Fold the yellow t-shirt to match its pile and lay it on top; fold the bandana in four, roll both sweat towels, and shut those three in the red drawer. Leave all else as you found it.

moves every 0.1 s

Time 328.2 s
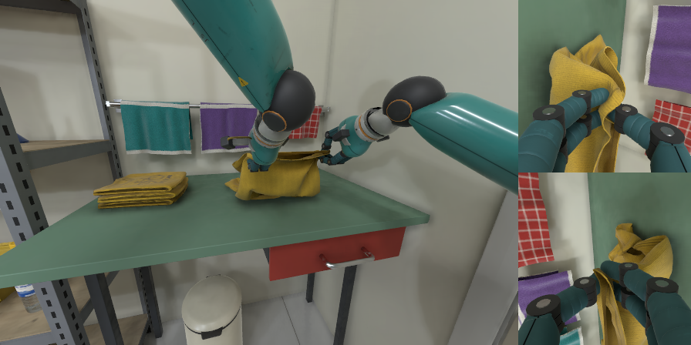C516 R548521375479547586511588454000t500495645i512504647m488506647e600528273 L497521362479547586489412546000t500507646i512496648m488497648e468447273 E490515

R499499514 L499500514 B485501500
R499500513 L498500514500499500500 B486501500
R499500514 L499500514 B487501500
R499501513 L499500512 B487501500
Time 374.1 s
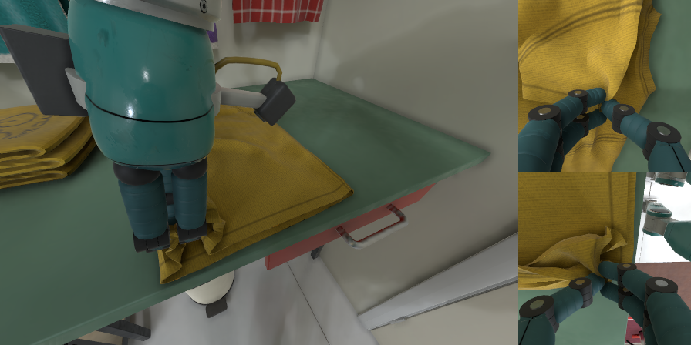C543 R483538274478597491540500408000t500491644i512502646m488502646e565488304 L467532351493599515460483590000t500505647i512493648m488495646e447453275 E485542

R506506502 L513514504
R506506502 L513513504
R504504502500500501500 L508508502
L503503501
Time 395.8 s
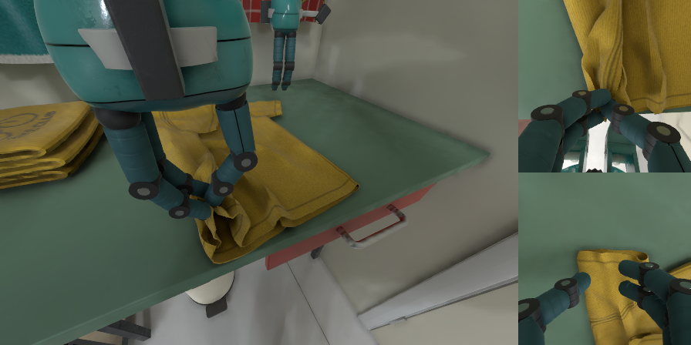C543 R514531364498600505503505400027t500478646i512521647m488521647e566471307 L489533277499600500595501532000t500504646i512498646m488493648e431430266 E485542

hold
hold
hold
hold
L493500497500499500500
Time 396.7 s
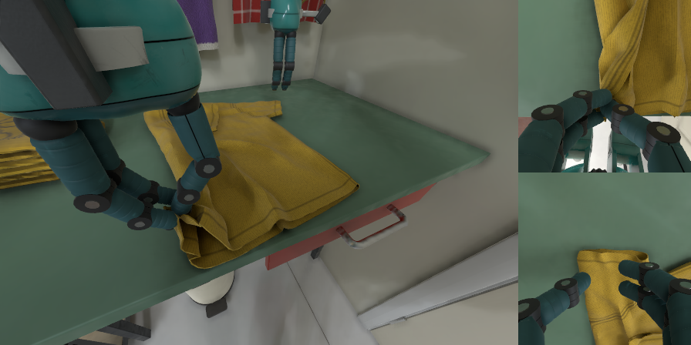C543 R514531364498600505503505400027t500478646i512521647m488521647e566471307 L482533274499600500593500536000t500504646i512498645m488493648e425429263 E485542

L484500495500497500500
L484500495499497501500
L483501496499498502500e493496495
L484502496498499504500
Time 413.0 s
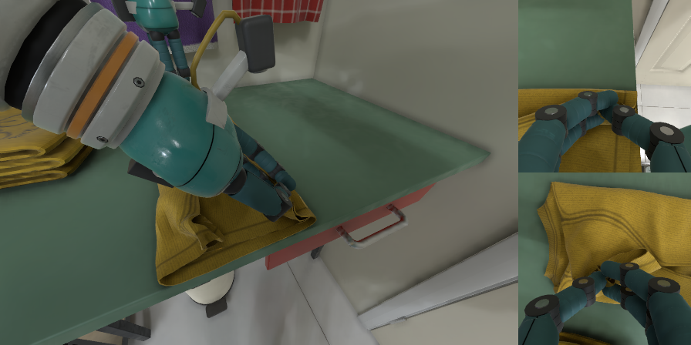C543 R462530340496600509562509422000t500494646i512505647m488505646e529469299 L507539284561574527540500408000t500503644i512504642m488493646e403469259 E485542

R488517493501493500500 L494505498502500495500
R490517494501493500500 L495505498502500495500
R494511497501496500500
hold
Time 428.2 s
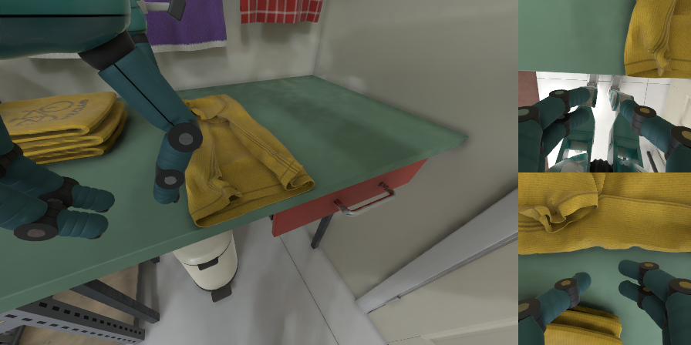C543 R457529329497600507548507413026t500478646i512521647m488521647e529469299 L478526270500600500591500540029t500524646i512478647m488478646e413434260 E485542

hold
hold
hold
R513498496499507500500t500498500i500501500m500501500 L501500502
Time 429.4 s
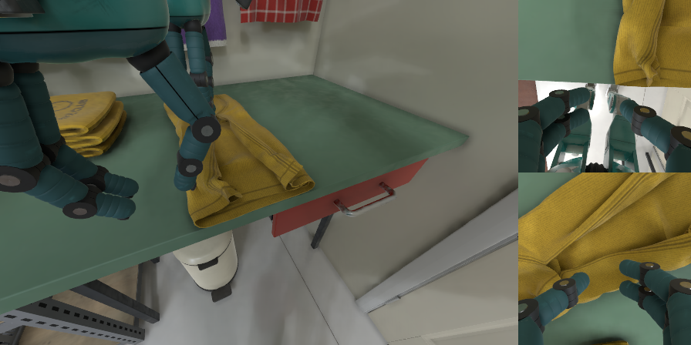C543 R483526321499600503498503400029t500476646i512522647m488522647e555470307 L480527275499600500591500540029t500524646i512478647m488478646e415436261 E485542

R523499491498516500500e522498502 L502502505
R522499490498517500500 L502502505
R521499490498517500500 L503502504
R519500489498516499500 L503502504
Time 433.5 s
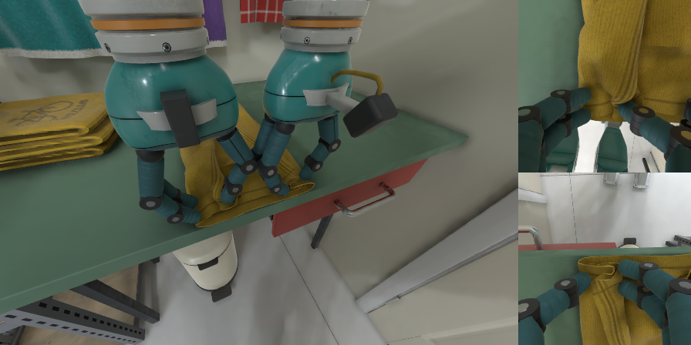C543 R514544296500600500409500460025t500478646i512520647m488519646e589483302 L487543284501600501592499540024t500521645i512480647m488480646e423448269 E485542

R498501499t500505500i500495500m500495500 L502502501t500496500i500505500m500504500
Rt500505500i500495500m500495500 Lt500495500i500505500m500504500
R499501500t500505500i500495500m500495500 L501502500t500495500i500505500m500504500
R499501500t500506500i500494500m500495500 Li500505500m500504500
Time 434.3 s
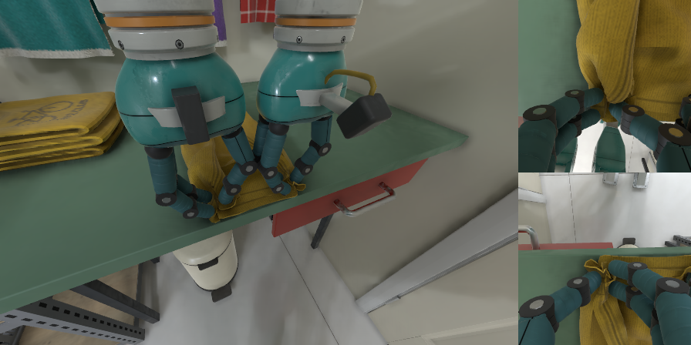C543 R513543295500600500409500459005t500489647i512511648m488510647e587483303 L488542284501600501591499540005t500513646i512491647m488489647e425448269 E485542

Ri500493499m500493499 Lt500501500i500507499m500505500
Ri500498499m500493499 L499503500i500507499m500505500
Rm500493499 Li500506499m500506500
Rt500503499i500497499m500497499 Lm500506500
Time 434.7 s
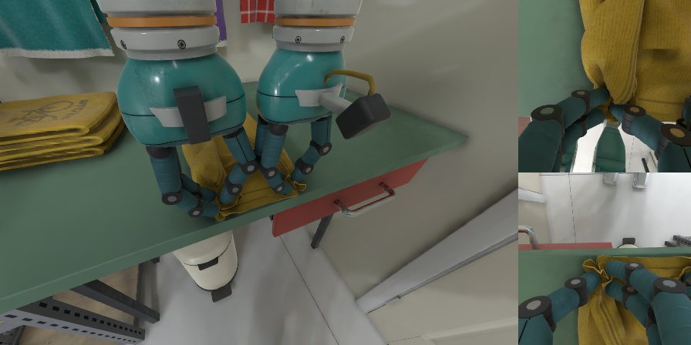C543 R513543295500600500409500459005t500486646i512509647m488507648e587483303 L488543285500600500591500540002t500514646i512496648m488494647e425448270 E485542

Rt500511496i500491497m500492496 Li500503499m500504499
Rt500519491i500485494m500486493 Lt500490496i500509496m500508496
Rt500524487i500482491m500481490 Lt500481491i500516492m500513492
Lt500476488i500520489m500517490
Lm500516491
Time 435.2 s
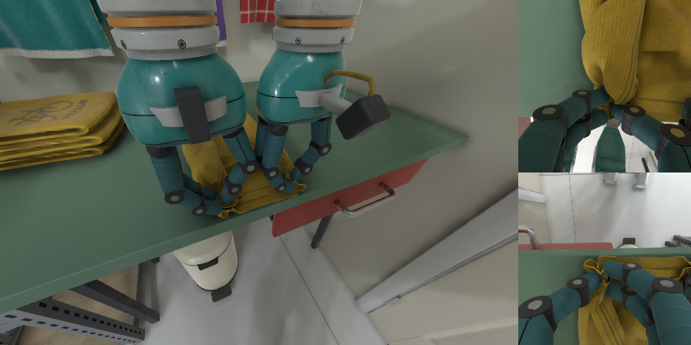C543 R513543295500600500409500459000t500489645i512506646m488506647e587483303 L488543285500600501591500540000t500513645i512497647m488497646e425448270 E485542

hold
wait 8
R501493500 L500494499
R501485500e500488503 L499486499e500488498
R500481501 L499482500
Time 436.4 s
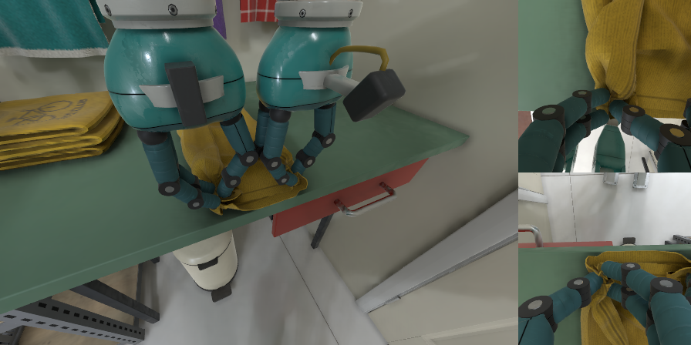C543 R513539295500600500409500459000t500490645i512505646m488506647e587481303 L488538284500600500591500541000t500513645i512497647m488497646e425446269 E485542

R500481501t500521489 L500482500
R500481501 L500481501
R500481501 L499481501
R499481501 L499482501
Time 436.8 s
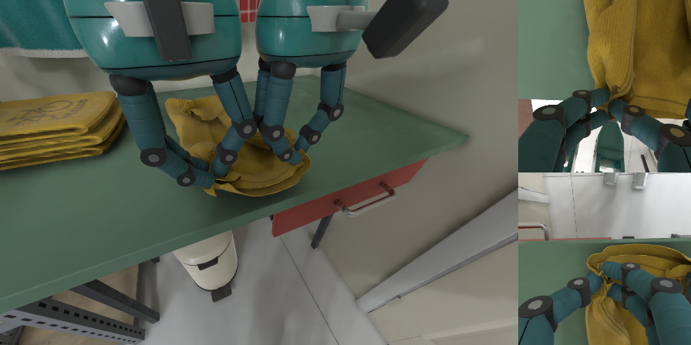C543 R513530295500600500409500459000t500490645i512505646m488506647e587475304 L488530285500600500591500541000t500513645i512497647m488497646e423441267 E485542

R499481501 L499482501
R500481502 L499481501
R500481502 L499481501
R500482502 L499482501
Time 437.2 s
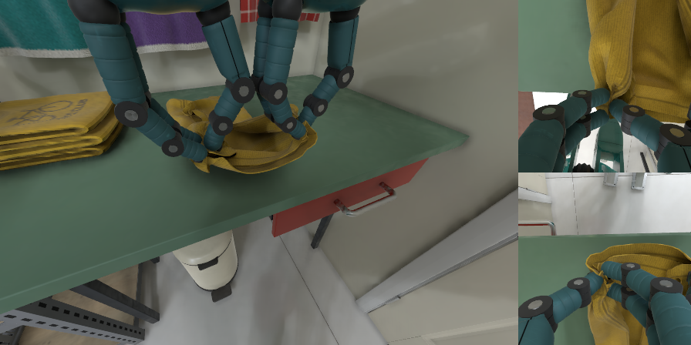C543 R512522296500600500409500459000t500490645i512505646m488506647e586471305 L488522285500600500591500540000t500513645i512497647m488497646e422436265 E485542

R499482502 L499483501
R499489501 L500490501
R500497500
hold
hold
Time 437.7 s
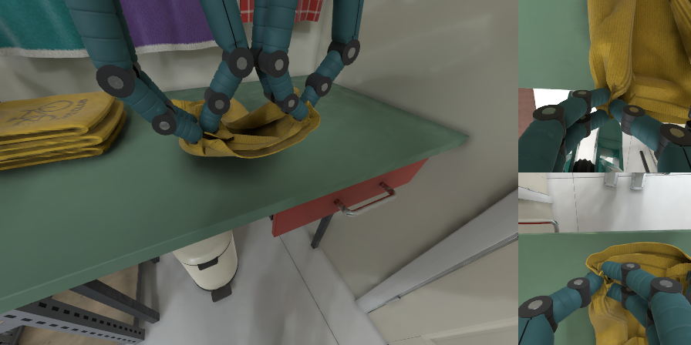C543 R512518296500600500409500459000t500490645i512505646m488506647e586468305 L487518285500600500591500541000t500513645i512497647m488497646e421434264 E485542

hold
hold
R501491500 L499491500
R502482501 L498482500
R501479501 L497478500e497486492
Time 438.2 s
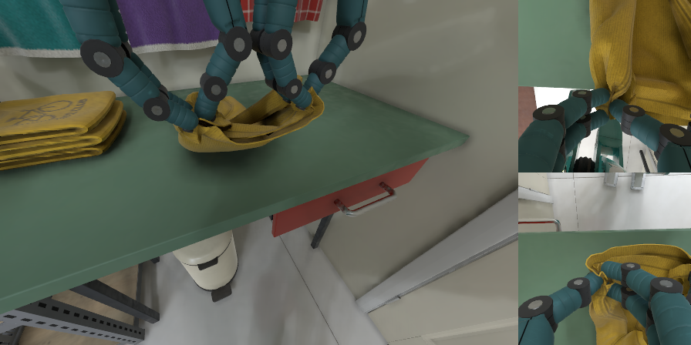C543 R513514297500600500409500459000t500490645i512505646m488506647e586466305 L487514285500600500591500540000t500513645i512497647m488498646e420432263 E485542

R501480501 L497479499
R501479502 L498479500
R501480502 L498480501
R500479503e499480499 L498480501
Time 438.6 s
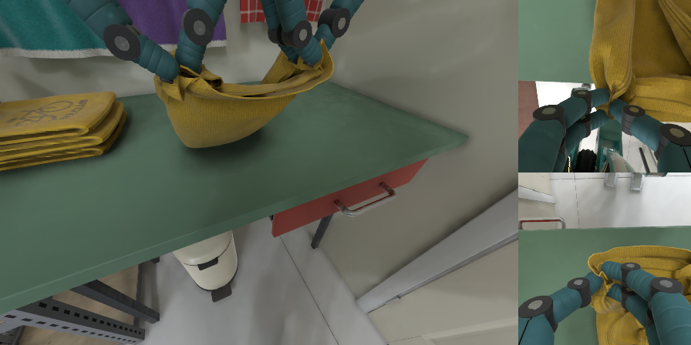C543 R513505297500600500409500459000t500490645i512505646m488506647e586461305 L486505285500600500591500541000t500513645i512497647m488498646e419427260 E485542

R499479503e499474498 L498479502
R498479503e498479498 L497479503
R498480505 L497480504
R498480506 L498479506
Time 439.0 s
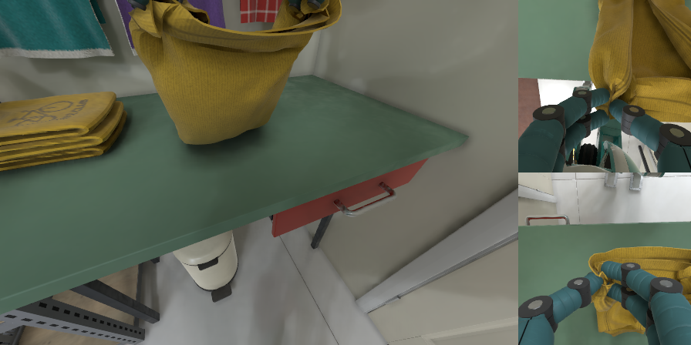C543 R512496299499600500409499459000t500490645i512505646m488506647e585452304 L485496287500600500591500541000t500513645i512497647m488498646e418424257 E485542

R498482506500500499500e496485499 L498481506
R498489503e497487499 L498489504
hold
R500500500
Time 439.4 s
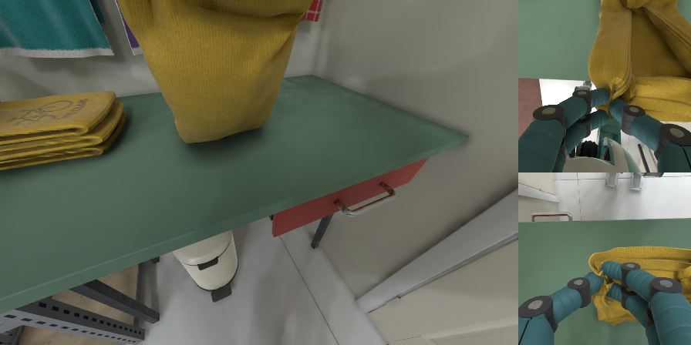C543 R512490300500600500409500459000t500490645i512505646m488506647e584448304 L484491288500600500591500541000t500513645i512497647m488498646e418422256 E485542

hold
hold
L500500500
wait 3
R503500492 L504500493
R506500484 L507500485
R508501481 L509500481
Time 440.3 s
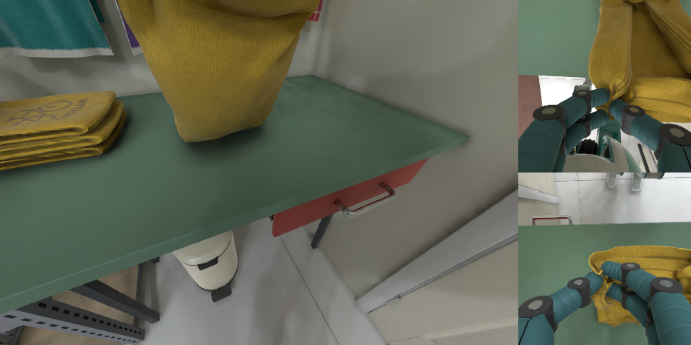C543 R513490297500600500409500459000t500490645i512505646m488506647e585447303 L486491285500600500591500540000t500513645i512497647m488498646e419421256 E485542

R508502481 L508501481
R508502482 L508502482e504494498
R508504483 L508504483e505494498
R506509487 L506509487
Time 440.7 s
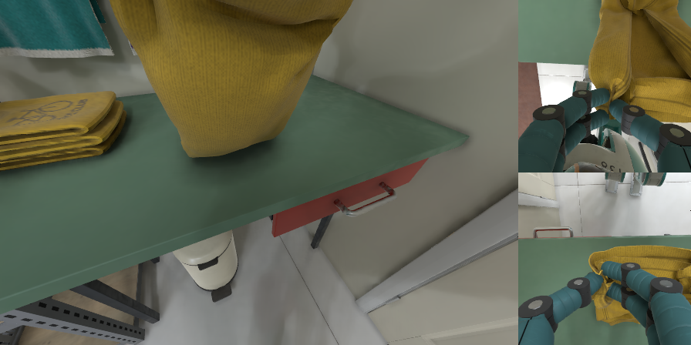C543 R516492289500600500409500459000t500490645i512505646m488506647e588447302 L490492277500600501591500541000t500513645i512497647m488498646e420419255 E485542

R503515492 L504515492
R501519497 L501520496
R501520499 L501520498
R500520499 L500520499
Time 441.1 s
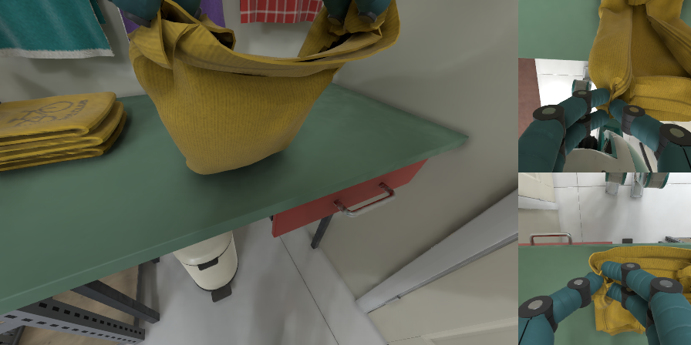C543 R517500287500600500409500459000t500490645i512505646m488506647e589451303 L491500275500600500591500541000t500513645i512497647m488498646e421422257 E485542

R500518499 L500518499
R500511499 L500511500
L501504500
R500500500
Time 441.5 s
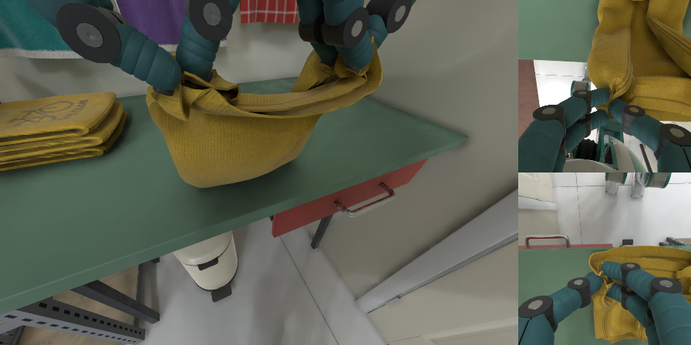C543 R517505286500600500409500459000t500490645i512505646m488506647e589454303 L491505275500600500591500541000t500513645i512497647m488498646e422424259 E485542

hold
hold
hold
R497495510 L496495509
R494491519 L493491518
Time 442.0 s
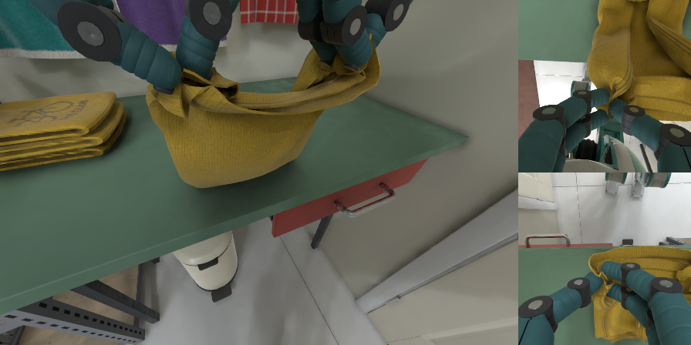C543 R517504288500600500409500459000t500490645i512505646m488506647e589454303 L490504276500600500591500541000t500513645i512497647m488498646e421424259 E485542

R493491522 L493491522
R493493522 L493493523
R492494522 L492494523e499501500
R492496522 L491496522e499501500
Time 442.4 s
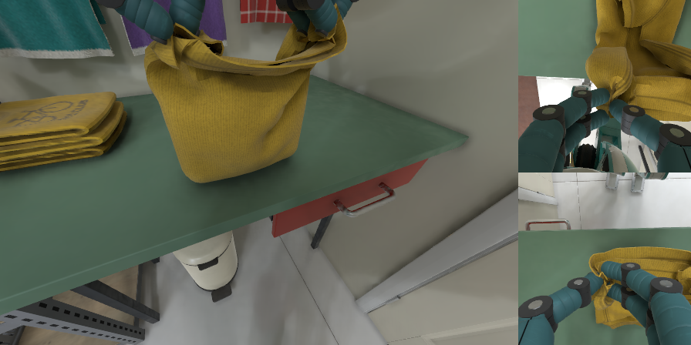C543 R514501298500600500409500459000t500490645i512505646m488506647e587453304 L487501286500600500591500540000t500513645i512497647m488498646e420425259 E485542

R491497522 L491498522
R490498522 L490499523
R490499523 L490500523
R490500523 L490500522
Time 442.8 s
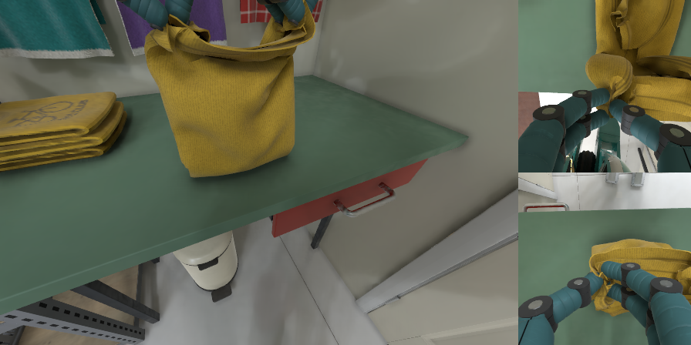C543 R510500308500600500409500459000t500490645i512505646m488506647e583454305 L482500296500600500591500541000t500513645i512497647m488498646e419428260 E485542

R490501522 L490501522
R490501521 L491502522
R490504522 L491505522
R491508521 L491507521
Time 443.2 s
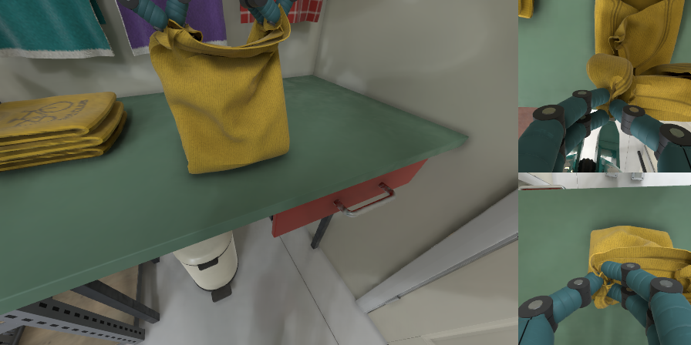C543 R505501317500600500409500459000t500490645i512505646m488506647e577455306 L478501306500600500591500540000t500513645i512497647m488498646e419431261 E485542

R491511520e490503502 L491510520
R491512519e490503502 L492512519
R491512519 L492514519
R492513518m500482491 L492514518
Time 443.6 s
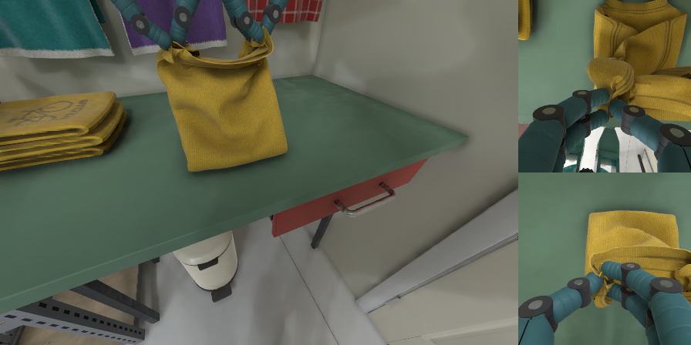C543 R501506326501600500409500459000t500490645i512505646m488506647e572457307 L474506314500600500591500540000t500513645i512497647m488498646e420436264 E485542

R492514518 L492515518
R492516517 L493516517
R493518516 L494517516
R494518514 L494519514
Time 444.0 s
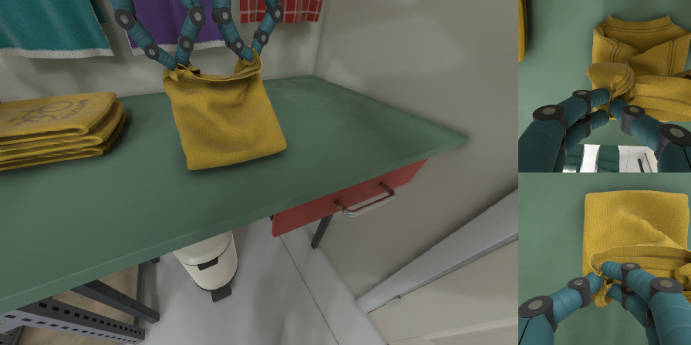C543 R498513334501600500409501459000t500490645i512505646m488506647e567460307 L471513322500600500591500540000t500513645i512497647m488498646e422442267 E485542

R494519514500500501500 L494519514
R494519513 L494520513
R494521512 L495521512
R495520511 L496520510
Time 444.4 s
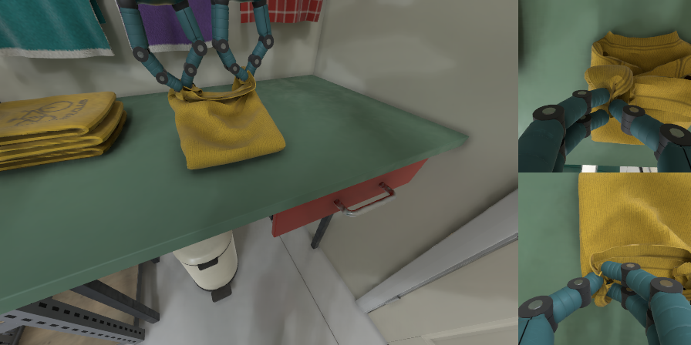C543 R495521339500600500409500459000t500490645i512505646m488506647e562465307 L468521327500600500592500540000t500513645i512497647m488498646e424448269 E485542

R497512506 L498512506
hold
hold
hold
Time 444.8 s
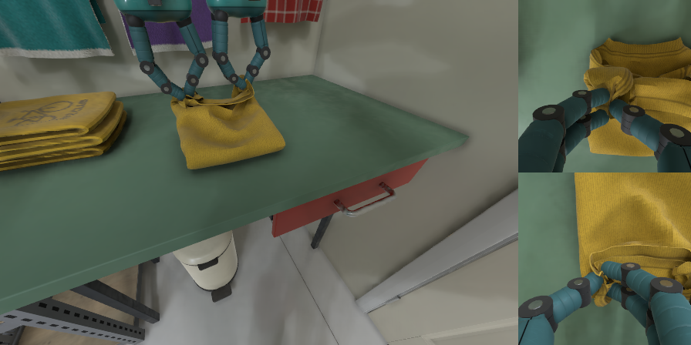C543 R495524341500600500409500459000t500490645i512505646m488506647e561467307 L468524329500600501592500540000t500513645i512497647m488498646e425450270 E485542

hold
R503501495498500499500 L502501495497500499500
R507501490495500497500 L505501490494500498500
R508502489492500497500 L507502488492500497500
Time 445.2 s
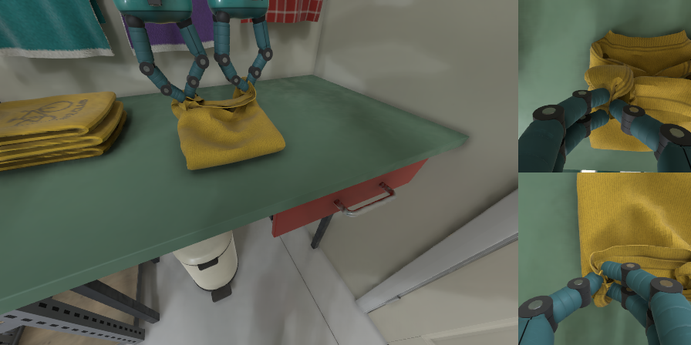C543 R496525339502600496409500459000t500490645i512505646m488506647e562467307 L469525327501600496592500540000t500513645i512497647m488498646e425451270 E485542

R507504490491500496500 L506504489491500496500
R504509494491500496500 L504509493491500495500
R501512498491500496500 L501512497491500496500
R500514499492500496500 L500514499492500497500
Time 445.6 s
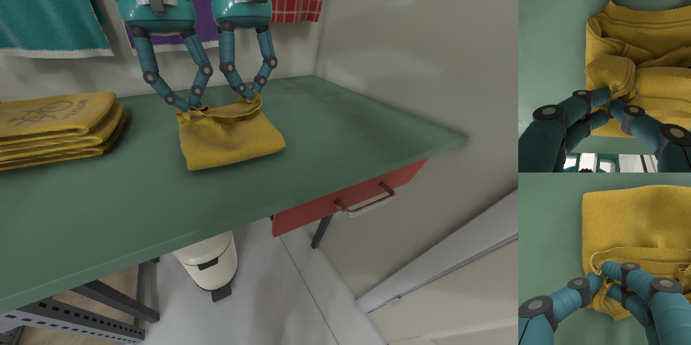C543 R498528335507598483409500459000t500490645i512505646m488506647e558469307 L471528323508598483591500540000t500513645i512497647m488498646e428456271 E485542

R500514500494500497500 L500515500494500498500
R500514500496500498500 L500515500495500498500
R500513500497500498500 L500514500496500498500
R500509500498500499500 L500509500
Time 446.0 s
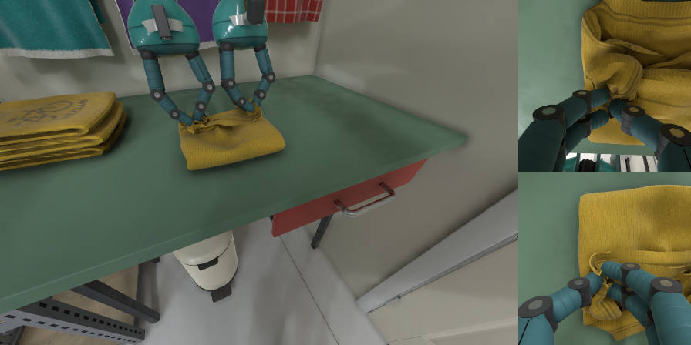C543 R498534335511596476409500459000t500490645i512505646m488506647e552473306 L471534323511596475592500540000t500513645i512497647m488498646e431463273 E485542

hold
hold
hold
R500489499502500501500 L500489499502500501500
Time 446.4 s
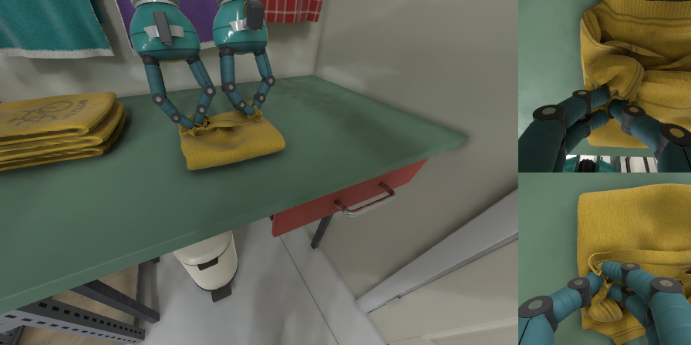C543 R498535335511596475409500459000t500490645i512505646m488506647e552473306 L471535323511596475592500540000t500513645i512497647m488498646e431463273 E485542

R500478497504500501500e512485504 L501478497503500502500e491479497
R501473495504500502500e513482503 L501473496504500502500e490475496
R501475493503500502500 L502475494504500501500e490478495
R502476492504500502500 L503475492504500501500
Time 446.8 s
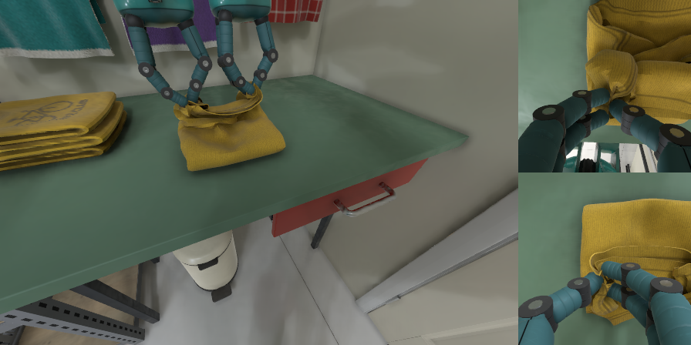C543 R498523333508598481409500459000t500490645i512505646m488506647e558467307 L471523321509598482591500540000t500513645i512497647m488498646e427454271 E485542

R504477490504500501500 L504477490504500502500
R506478487503500501500 L505478488503500502500
R507480485503500502500 L507479485503500501500
R508482483503500502500 L507481483503500501500
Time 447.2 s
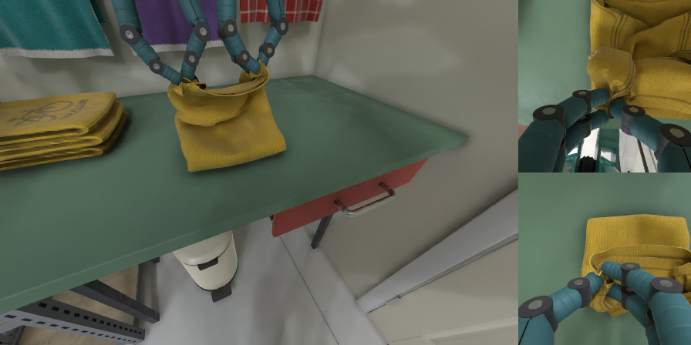C543 R501514327506599487409500459000t500490645i512505646m488506647e566462308 L474514315506599487591500540000t500513645i512497647m488498646e423445268 E485542

R508484482503500501500 L508483482503500502500
R509486480503500501500 L509485481504500502500
R510488479504500502500 L509488479504500501500
R510491478503500502500 L509490478503500501500
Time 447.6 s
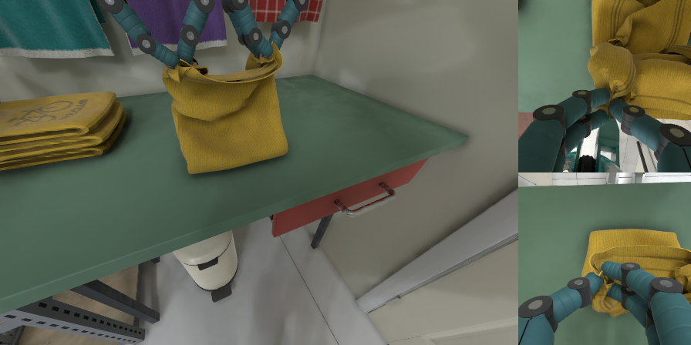C543 R505508318503600493409500459000t500490645i512505645m488506647e574459307 L478508306504600493591500541000t500513645i512497647m488498646e420438265 E485542

R510493477503500501500e517492497 L510492477503500502500
R510494477503500501500 L510493477503500501500
R510494477503500501500 L510494477503500501500
R511496477503500502500 L510496476503500501500
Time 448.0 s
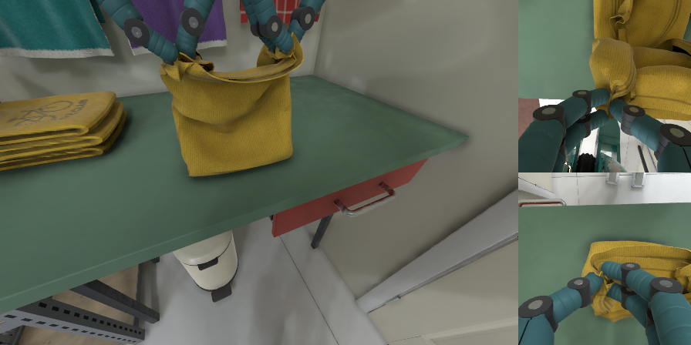C543 R509505308501600498409500459000t500490645i512505645m488506647e581457306 L482506296501600498591500541000t500513645i512497647m488498646e419432262 E485542

R511498476503500502500 L510497476503500501500e503486495
R511501476 L510500477502500501500
R510504477 L510504477
R509508479 L510509478
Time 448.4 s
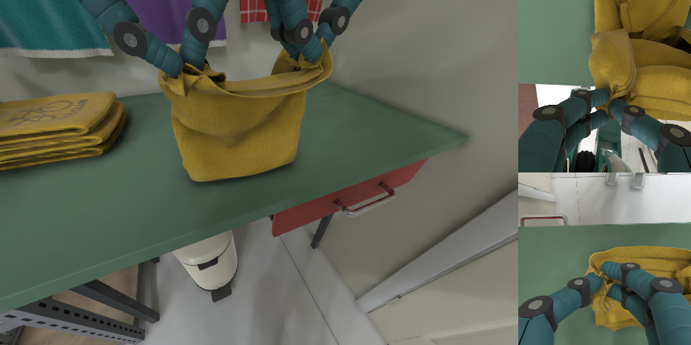C543 R514506298500600500409500459000t500490645i512505645m488506647e587456304 L487506286500600500591500541000t500513645i512497647m488498646e420428260 E485542

R508511482 L509511481
R505508489 L505507489
hold
hold
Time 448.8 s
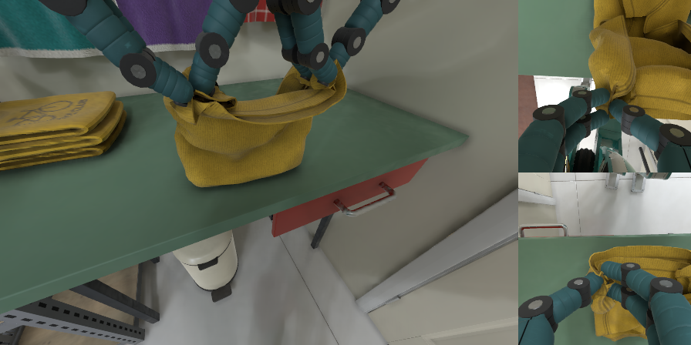C543 R516509294500600500409500459000t500490645i512505645m488506647e589458304 L489509282500600500591500541000t500513645i512497647m488498646e421428261 E485542

L499501500
R500500500
L500500500
hold
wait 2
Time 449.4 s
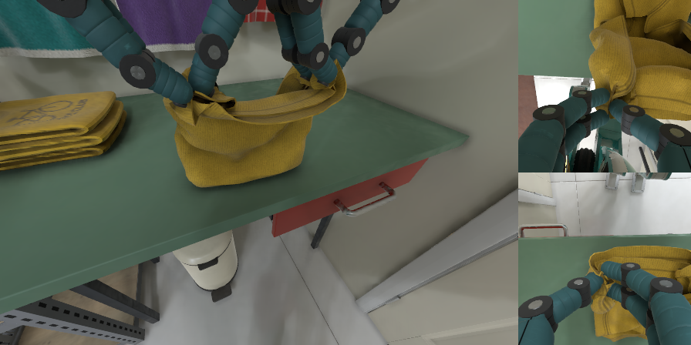C543 R516509294500600500409500459000t500490645i512505645m488506647e589458304 L489509282500600500591500541000t500513645i512497647m488498646e421428261 E485542

R497494507499500499500 L497494507499500500500
R494489514498500499500 L495489514498500499500
R493487517498500499500 L493488517497500499500
R493489517497500499500 L492489517497500499500
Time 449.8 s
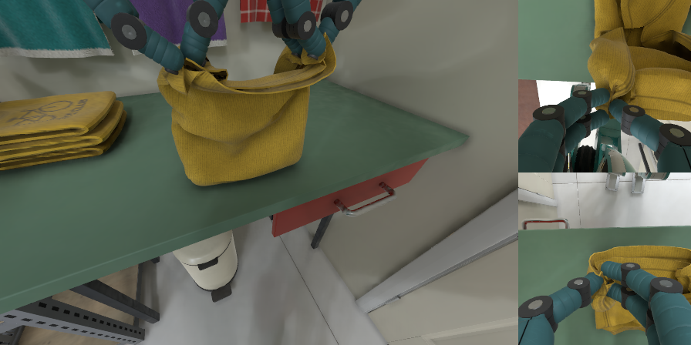C543 R513504300501600497409500459000t500490645i512505645m488506647e587456304 L486505288501600497591500541000t500513645i512497647m488498646e420429261 E485542

R492491518497500499500 L492490518498500499500
R492492518498500498500 L492493518498500499500
R492495519498500498500 L492495519497500499500
R492498520497500499500 L492498520496500499500
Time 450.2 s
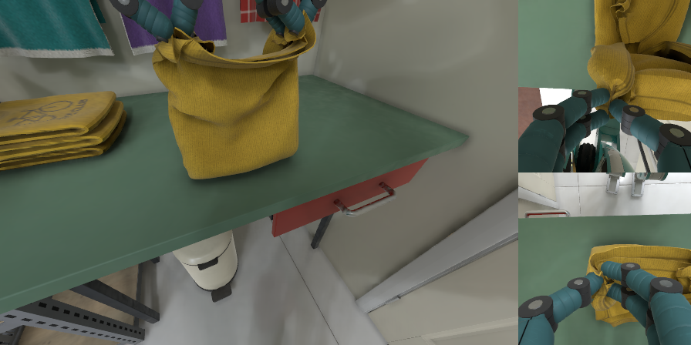C543 R510502308504600492409500459000t500490645i512505645m488506647e582455306 L483502296503600492591500541000t500513645i512497647m488498646e419431261 E485542

R491501520496500499500 L492501520496500498500
R491503520496500498500e484499503 L492504520496500498500
R491505519496500498500e484495502 L492506519496500498500
R492508518496500498500e484494501 L492508518496500498500
